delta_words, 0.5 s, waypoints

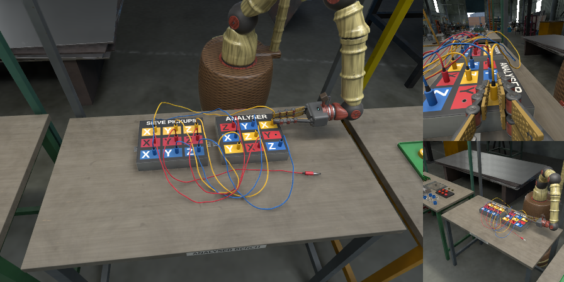R 280 728 767, -98 17 -4, -4 0 100, 13. Base. Camera 809, 2 75 66, 100 -3 0

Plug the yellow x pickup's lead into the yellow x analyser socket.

R left 1 down 9 near 1 tipright 2 close 13 B500500500
